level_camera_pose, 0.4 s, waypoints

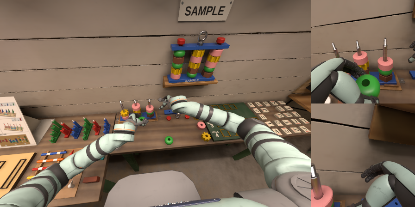R 43 493 446, -52 83 20, 35 0 93, 63, tips 13 1 104, 18 77 106, 3 77 105. L -77 493 319, 48 82 32, 56 0 -83, 44, tips 14 -11 105, 19 -67 105, 4 -68 105. Base. Head -6 46. Camera 633, 0 74 67, 100 0 0
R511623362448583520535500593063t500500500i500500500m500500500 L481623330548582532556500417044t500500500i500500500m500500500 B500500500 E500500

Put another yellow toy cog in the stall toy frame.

R546635361445582512521500598063t500499500 L458604348545582536562500422029t502477496i499514498m500509498
